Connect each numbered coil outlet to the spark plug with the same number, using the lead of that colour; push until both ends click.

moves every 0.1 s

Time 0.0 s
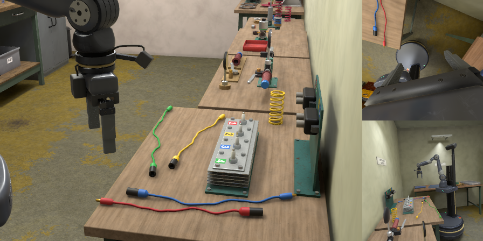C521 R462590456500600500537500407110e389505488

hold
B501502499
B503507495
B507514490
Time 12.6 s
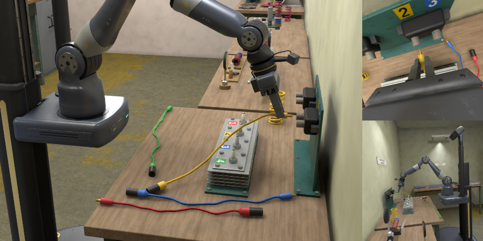C521 R568619561537593492478500402014e477525592

hold
hold
hold
R498499501
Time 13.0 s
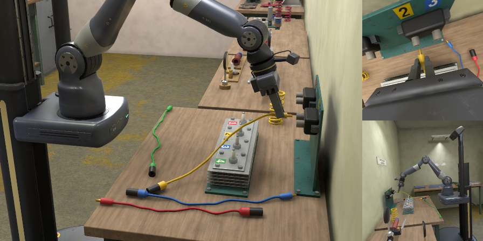C521 R568619561537593492479500402014e477525592

hold
hold
hold
R503500500
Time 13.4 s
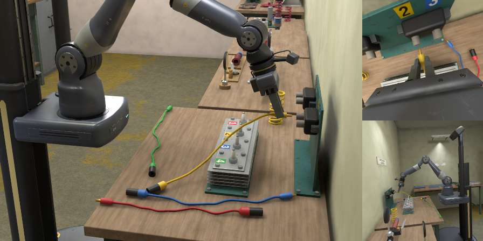C521 R568619561537593492479500402014e477524593

R507501500501500500500
R511501499
R513500498
R514500497
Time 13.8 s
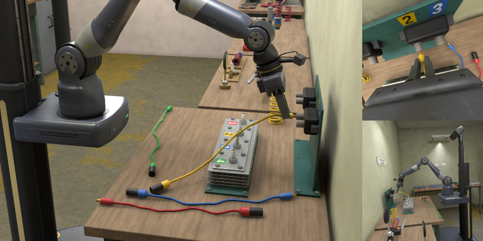C521 R572620560536593492479500402014e480527592

R516500496499501498500
R513500497499501497500
R512501497
R513501497
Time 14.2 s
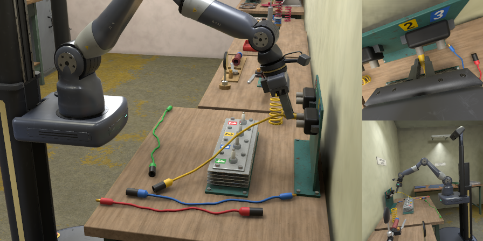C521 R574620560535593492478500402014e482530591

R512501497499500496500
hold
hold
R505500498500500498500
R499500500500500499500
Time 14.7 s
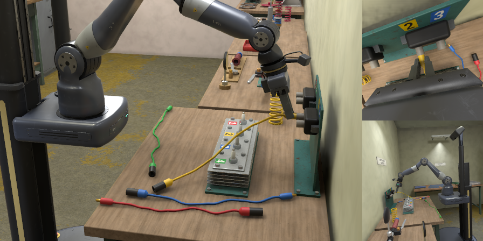C521 R574620560535593492478500402014e482530591

R498500500500500499500
R499500500500500500500
hold
R499500500
R499500500500500500514
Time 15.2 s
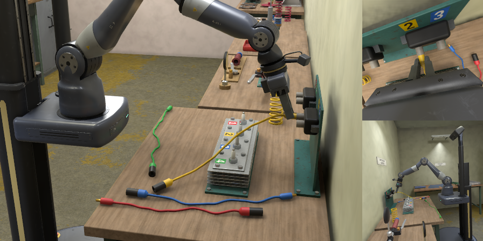C521 R574620560536593492478500402014e482529591

hold
hold
hold
hold
hold
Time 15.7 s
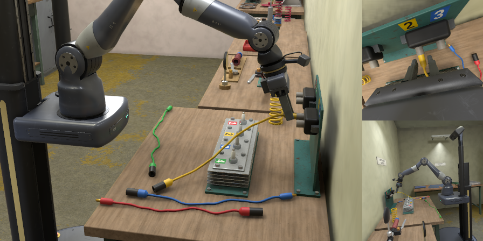C521 R574620560536593492478500402028e482529591

R498496500
R496491500
R493482501
R489475502
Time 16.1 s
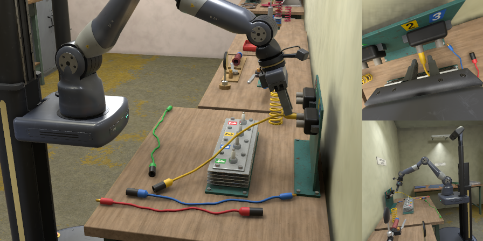C521 R572615560536593492478500402028e480527592

R482471502500499502500
R475475501500497504500
R465488500499494507500
R455502500498491510510
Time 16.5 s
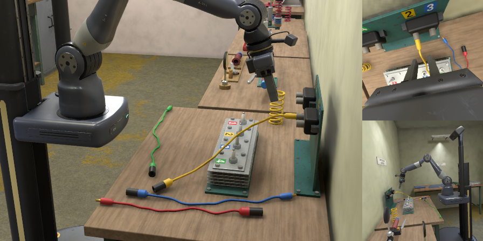C521 R560608561529595493485498401028e472520594

R449512499498489512500
R445517498498488513500
R444519497498488514500
R445520496498488514500
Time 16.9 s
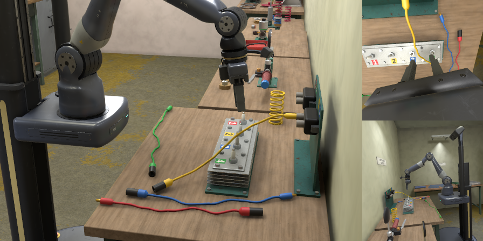C521 R537615560511599494503493400038e464515595

R449524493497487514500
R452527489497487514500
R456531484498488514500
R458534481498488515500
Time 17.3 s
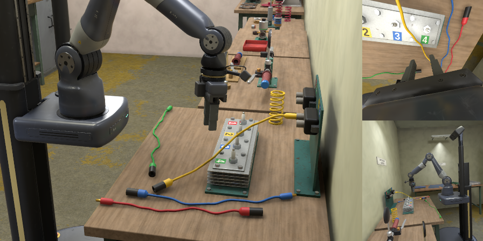C521 R517628555492599491524493403038e463516592

R460534479497488514500
R461535478497488514500
R462534478497488514500
R463533479497488513500
